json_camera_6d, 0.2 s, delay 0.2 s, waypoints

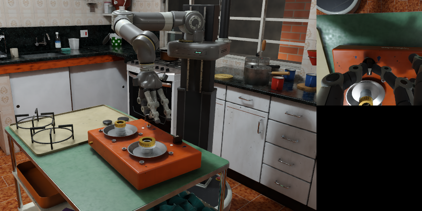R -39 30 1237, 3 97 24, 56 18 -81, 5, tips 0 -14 175, 30 96 176, 0 14 177, -30 108 171. Base. Camera 545, 1 -95 -31
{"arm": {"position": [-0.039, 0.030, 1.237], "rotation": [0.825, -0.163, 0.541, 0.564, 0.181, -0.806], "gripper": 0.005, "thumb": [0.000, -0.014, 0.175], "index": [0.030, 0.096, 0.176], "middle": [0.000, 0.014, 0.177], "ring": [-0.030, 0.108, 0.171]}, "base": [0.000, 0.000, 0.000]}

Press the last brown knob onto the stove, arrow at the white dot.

{"arm": {"position": [-0.039, 0.030, 1.237], "rotation": [0.826, -0.158, 0.541, 0.562, 0.178, -0.807], "gripper": 0.000, "thumb": [0.000, 0.006, 0.165], "index": [0.030, 0.095, 0.176], "middle": [0.000, -0.019, 0.159], "ring": [-0.030, 0.108, 0.170]}, "base": [0.000, 0.000, 0.000]}
